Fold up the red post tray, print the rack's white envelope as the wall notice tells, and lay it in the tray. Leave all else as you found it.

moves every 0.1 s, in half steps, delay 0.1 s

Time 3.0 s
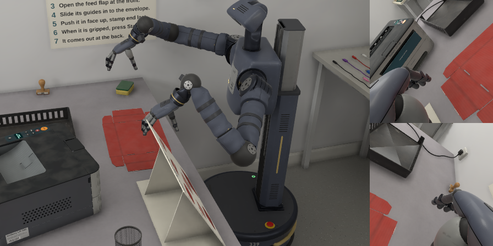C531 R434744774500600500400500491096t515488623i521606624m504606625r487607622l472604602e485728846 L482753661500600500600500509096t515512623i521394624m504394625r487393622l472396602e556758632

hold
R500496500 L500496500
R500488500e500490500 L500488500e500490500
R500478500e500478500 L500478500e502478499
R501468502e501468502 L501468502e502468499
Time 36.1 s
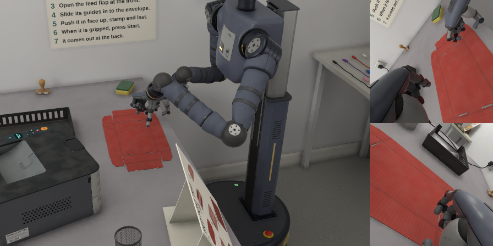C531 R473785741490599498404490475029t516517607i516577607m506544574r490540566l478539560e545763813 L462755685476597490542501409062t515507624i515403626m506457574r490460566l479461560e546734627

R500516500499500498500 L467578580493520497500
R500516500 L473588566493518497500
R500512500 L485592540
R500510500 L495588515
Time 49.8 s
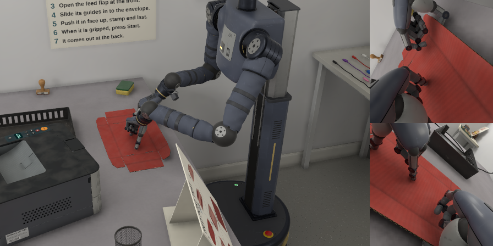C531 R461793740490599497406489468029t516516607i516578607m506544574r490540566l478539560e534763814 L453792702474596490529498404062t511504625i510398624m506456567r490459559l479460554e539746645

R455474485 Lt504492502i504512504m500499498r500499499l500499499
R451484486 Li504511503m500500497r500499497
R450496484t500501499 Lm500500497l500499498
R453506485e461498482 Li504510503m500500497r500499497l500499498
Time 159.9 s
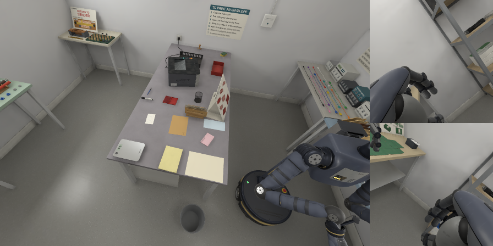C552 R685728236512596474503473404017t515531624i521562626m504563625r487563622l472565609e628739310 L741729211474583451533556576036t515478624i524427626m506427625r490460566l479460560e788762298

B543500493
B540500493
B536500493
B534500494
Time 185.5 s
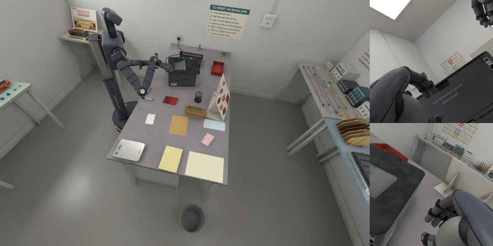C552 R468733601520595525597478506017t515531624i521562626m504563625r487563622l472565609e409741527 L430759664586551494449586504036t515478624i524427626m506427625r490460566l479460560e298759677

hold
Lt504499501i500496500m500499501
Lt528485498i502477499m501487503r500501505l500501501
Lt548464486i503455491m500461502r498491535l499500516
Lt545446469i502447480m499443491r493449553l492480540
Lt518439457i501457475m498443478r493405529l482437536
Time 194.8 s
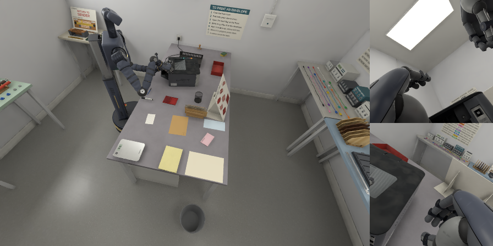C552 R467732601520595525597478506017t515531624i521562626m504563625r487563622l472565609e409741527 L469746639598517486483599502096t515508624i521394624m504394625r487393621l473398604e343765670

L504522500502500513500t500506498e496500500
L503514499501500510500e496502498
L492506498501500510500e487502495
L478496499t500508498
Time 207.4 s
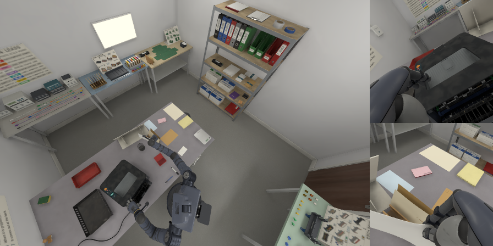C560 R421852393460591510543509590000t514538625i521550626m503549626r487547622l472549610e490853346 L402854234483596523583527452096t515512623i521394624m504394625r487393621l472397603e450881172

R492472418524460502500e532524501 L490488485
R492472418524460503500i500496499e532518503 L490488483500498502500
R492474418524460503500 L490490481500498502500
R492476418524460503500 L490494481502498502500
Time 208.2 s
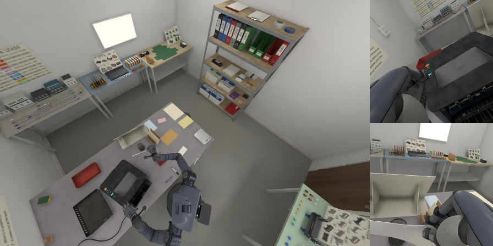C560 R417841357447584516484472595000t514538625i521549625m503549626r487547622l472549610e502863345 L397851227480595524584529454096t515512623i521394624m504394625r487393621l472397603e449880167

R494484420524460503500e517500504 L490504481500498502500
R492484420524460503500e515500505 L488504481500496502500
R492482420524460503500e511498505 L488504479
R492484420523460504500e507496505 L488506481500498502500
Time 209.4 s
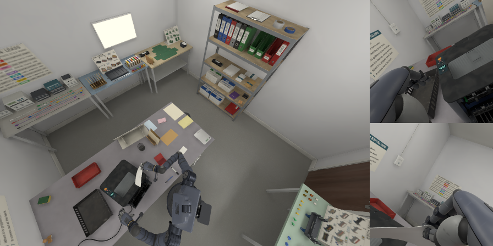C560 R412830305431572505431432523000t513538625i521549625m503549626r487547622l472549610e504860348 L390854214474594524585534459096t515512623i521394624m504394625r487393621l472397603e455881158

R496492466510482503500 L495502490500500502500
R498496482504490502500
hold
hold
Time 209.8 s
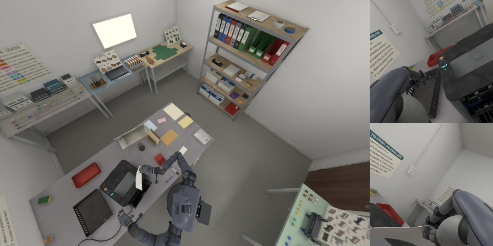C560 R411828298430571502429430510000t513538625i521549625m503549626r487547622l472549610e501859348 L389855212474593524585534459096t515512623i521394624m504394625r487393621l472397603e456882157

R500500502500500500500
hold
Re496522482 L500500500
Re489548457
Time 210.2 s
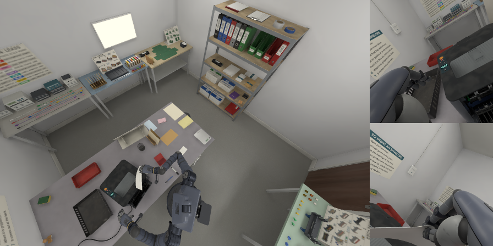C560 R411828299430571502429430510000t513538625i521549625m503549626r487547622l472549610e502858348 L389855213473593524585534459096t515512623i521394624m504394625r487393621l472397603e456882157

Re486560439
Re485560431
Re484556425
R500500500e484552421
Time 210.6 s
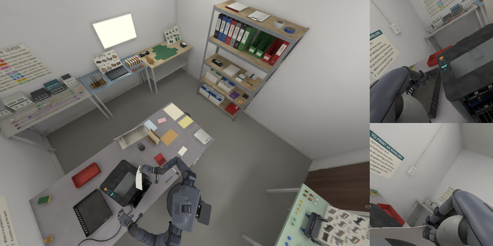C560 R411828299430571502429430510000t513538625i521549625m503549626r487547622l472549610e498873332 L389855213474593524585534459096t515512623i521394624m504394625r487393621l472397603e456882157

Re483546417
Re481540414
Re481534410
Re481526410
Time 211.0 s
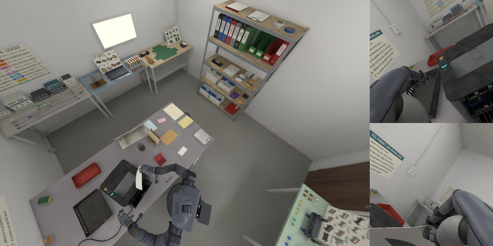C560 R411828299430571502429430510000t513538625i521549625m503549626r487547622l472549610e494882313 L389855213474593524585534459096t515512623i521394624m504394625r487393621l472397603e456882157

Re487514437
hold
hold
hold
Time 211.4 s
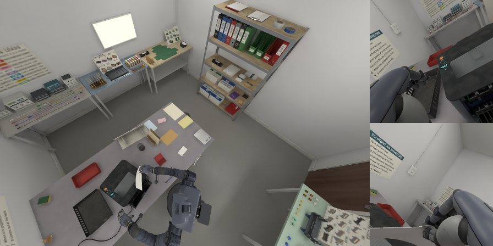C560 R411828298430571502429430510000t513538625i521549625m503549626r487547622l472549610e493884305 L389855213473593524585534459096t515512623i521394624m504394625r487393621l472397603e456882157

B500500498
B499500494
B498500488
B497500483
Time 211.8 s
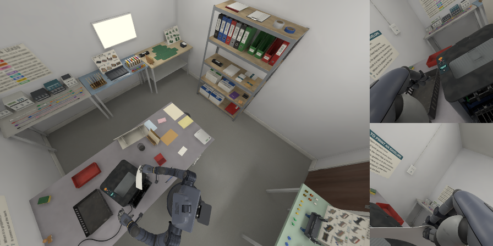C560 R413828300430571503429430512000t513538625i521549625m503549626r487547622l472549610e495884306 L389855215474593524584534458096t515512623i521394624m504394625r487393621l472397603e455882158

B496500478
L500500502 B496500474
B495500470
R500500502 B494500465
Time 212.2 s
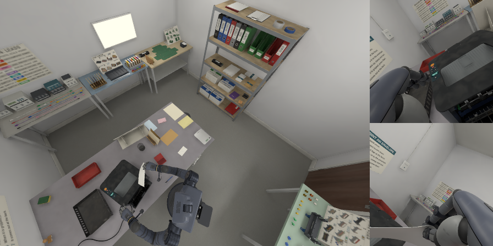C560 R419828307430571508430430516000t513538625i521549625m503549626r487547622l472549610e500884307 L390855224476593526581534453096t515512623i521394624m504394625r487393621l472397603e453882162

R502500502 B493500460
L502498502 B493500456
B492500452
B492500448
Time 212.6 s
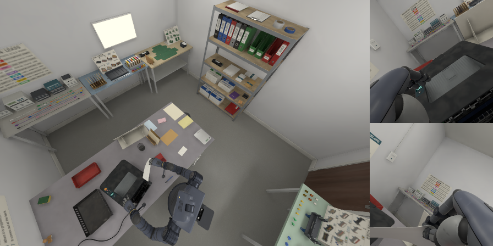C560 R436828321432571518434430526000t513538625i521549625m503549626r487547622l472549610e517884310 L395855243480593529573534441096t515512623i521394624m504394625r487393621l472397603e447882173

B491501444
B490501440
B489501438
B489501435
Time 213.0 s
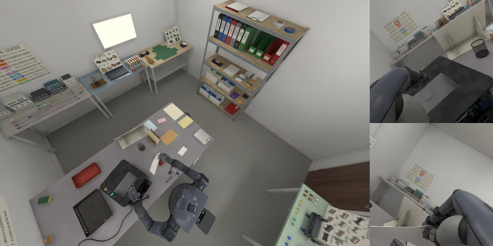C560 R455828334436571528438430536000t513538625i521549625m503549626r487547622l472549610e531884309 L402855263485593532563534430096t515512623i521394624m504394625r487393621l472397603e444882184

R502500500 B489501431
L500500500 B488501428
B487501426
L502498500 B487501424
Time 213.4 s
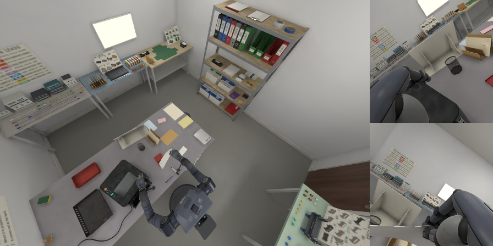C560 R489829346445571543449430550000t514538625i521549625m503549626r487547622l472549610e559884303 L420855290493593535544534417096t515512623i521394624m504394625r487393621l472397603e441882205

R502498498 L502498500 B487501422
B487501420
B487501418
B486501417
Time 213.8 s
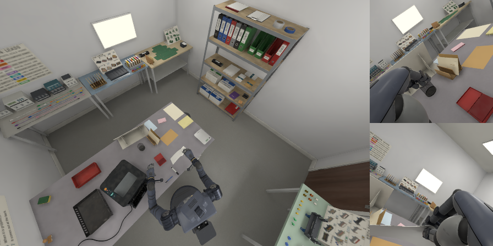C560 R525828350457571555463430561000t514538625i521549625m503549626r487547622l472549610e582884291 L445855313502593536523534409096t515512623i521394624m504394625r487393621l472397603e444882226

B486501416
B486501416
B486502415
B486502415
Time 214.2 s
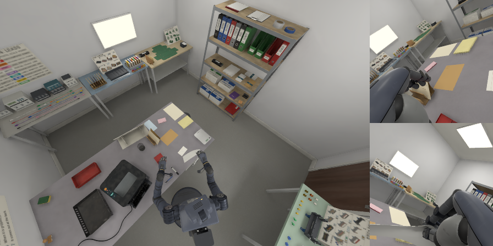C560 R563828344473571565480430569000t514538625i521549625m503548626r487547622l472549610e603884272 L476855329511593534498534406096t515512623i521394624m504394625r487393621l472397603e452882245

B486502416
B486502417
B486502417
B487502419
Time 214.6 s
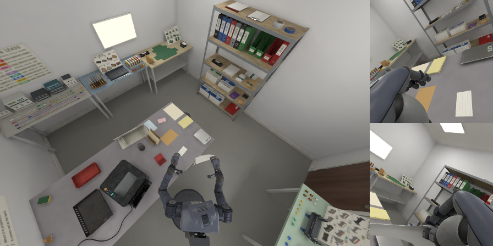C560 R594828331488571569496430571000t514538625i521549625m503548626r487547622l472549610e615884255 L506855336518593531477534409096t515512623i521394624m504394625r487393621l472397603e462882258

B487502420
B487502421
B487502423
B488502426
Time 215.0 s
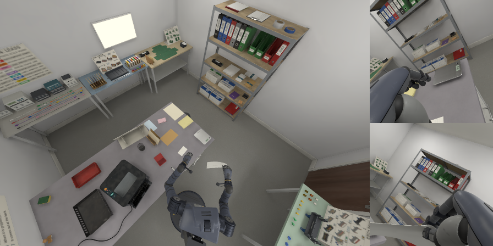C560 R624828309506571570514430570000t514538625i521549625m503548626r487547622l472549610e625884230 L539855336525593525455534418096t515512623i521394624m504394625r487393621l472397603e478882271

B488502428
B489502430
B489502433
B490501436
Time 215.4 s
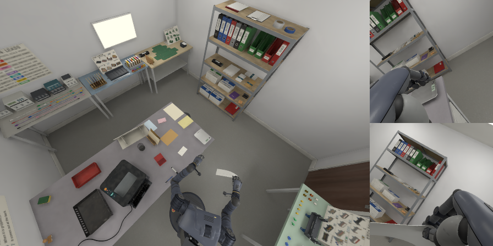C560 R644828284521571567530430565000t514538625i521549625m503548626r487547622l472549610e628884206 L568855329530593519438534430096t515512623i521394624m504394625r487393621l472397603e494882280

B490501440
L498500500 B491501442
B491501445
B492501449
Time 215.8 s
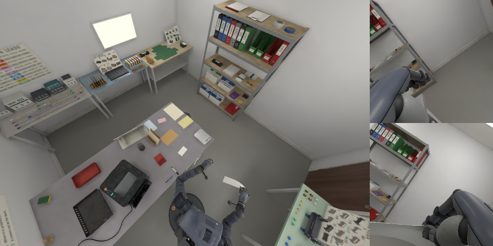C560 R658828257535571561542430558000t514538625i521549625m503548626r487547622l472549610e626884182 L593855317533593512425534444096t515512623i521394624m504394625r487393621l472397603e512882284

B493501454
R498500502 L498500500 B494501458
B494501462
B495501466
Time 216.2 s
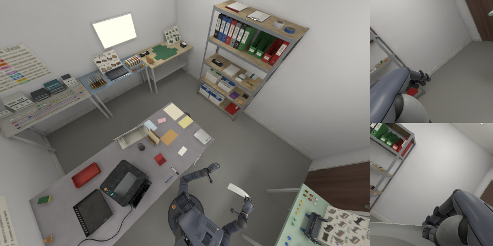C560 R664828239542571556549430552000t514538625i521549625m503548626r487547622l472549610e622884168 L607855307535593508418534454096t515512623i521394624m504394625r487393621l472397603e523882285

B496501471
B496501475
R500500502 L500500502 B497501479
B498501485
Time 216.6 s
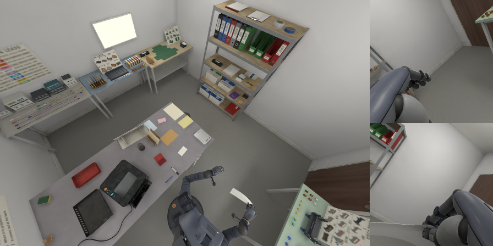C560 R666828228547571553553430548000t514538625i521549625m503548626r487547622l472549610e619884161 L615855300535593505415534461096t515512623i521394624m504394625r487393621l472397603e529882284

L498500502 B499501490
R500500502 B500501494
B502501498
B506501500
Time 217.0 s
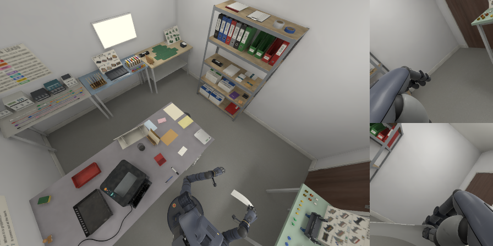C560 R667828226547571552554430547000t514538625i521549625m503548626r487547622l472549610e619884160 L616855299535593505414534462096t515512623i521394624m504394625r487393621l472397603e530882285

B513501501
B520501500
B526501498
B532501497
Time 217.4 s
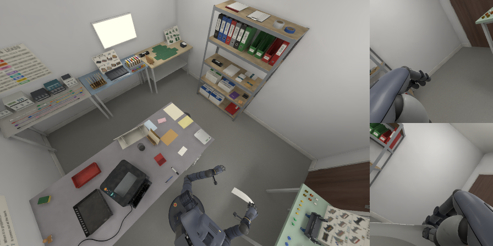C560 R671828233546571553553430548000t514538625i521549625m503548626r487547622l472549610e623884164 L618854304535593506415535460096t515512623i521394624m504394625r487393621l472397603e532882287

B538500497
B543500497
B548500500
B553500502
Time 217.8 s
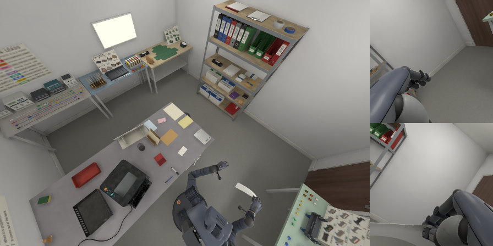C560 R684828246545571554552430549000t514538625i521549625m503548626r487547622l472549610e638884175 L630854316535593506416535458096t515512623i521394624m504394625r487393621l472397603e543882296

B557499503
B561499505
B564499509
B567499510
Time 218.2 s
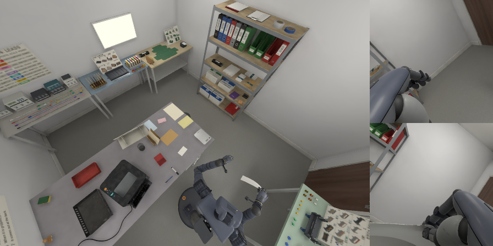C560 R704828265543571555550430551000t514538625i521549625m503548626r487547622l472549610e659884192 L648855333535593507417534456096t515512623i521394624m504394625r487393621l472397603e561882310

B569499511
B570499514
B571499515
B572499516
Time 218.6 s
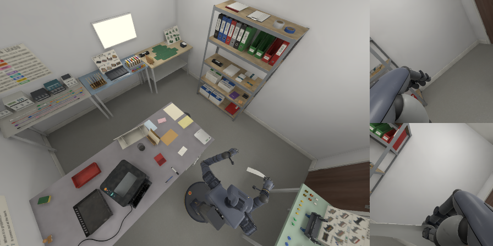C560 R729828291541571557548430553000t514538625i521549625m503548626r487547622l472549610e690884220 L670855358535593509419534452096t515512623i521394624m504394625r487393621l472397603e587882333

B571500518
B570500519
B569500516
B567500516
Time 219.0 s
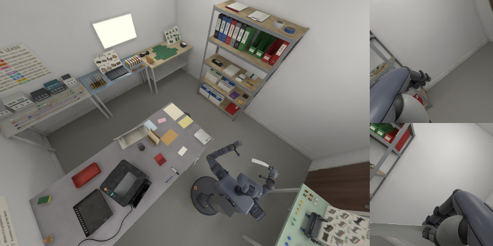C560 R748828315538571559546430555000t514538625i521549625m503548626r487547622l472549610e708884238 L686855378534593510421534449096t515512623i521394624m504394625r487393621l472397603e601882347

B564500516
B561500515
B557500514
B553500513
